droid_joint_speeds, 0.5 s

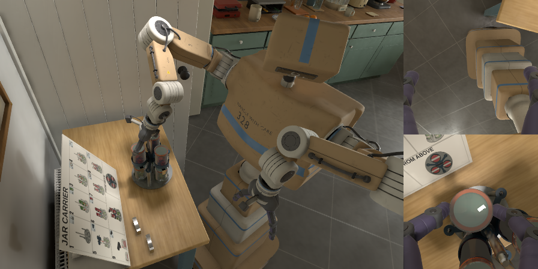R joints 123 21 -128 117 -71 1 -44, 409 -289 194, 25 -28 -93, -75 -66 0, 48, tips 0 -32 146, 0 33 146. L joints 132 28 -107 129 -70 30 -80, 295 196 273, 0 0 -100, -1 -100 0, 126, tips 0 74 146, 0 -74 147. Torso joints 532. Base. Camera 699 348 955, -50 -51 -70, -78 62 10

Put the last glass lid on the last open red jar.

[0.00, 0.00, 0.00, 0.00, 0.00, 0.00, 0.00, 0.49, 0.000, -0.036, 0.004, 0.000, 0.044, 0.006, 0.00, 0.00, 0.00, 0.00, 0.00, 0.00, 0.00, 0.28, 0.000, -0.025, 0.001, 0.000, 0.036, 0.001, 0.000, 0.000, 0.000, 0.000]
